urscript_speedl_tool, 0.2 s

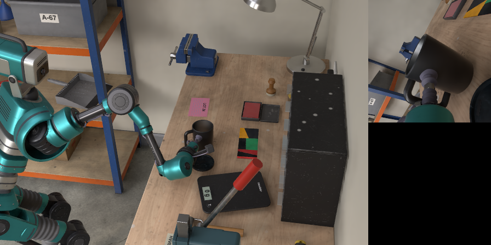R -5 1185 1434, 37 8 92, 62 72 -31, 0. Camera 2134, -3 61 79, 100 5 0

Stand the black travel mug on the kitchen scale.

speedl(in_tool([0.015, -0.016, -0.002, 0.00, 0.00, 0.00]), a=5)
rq_move(255)
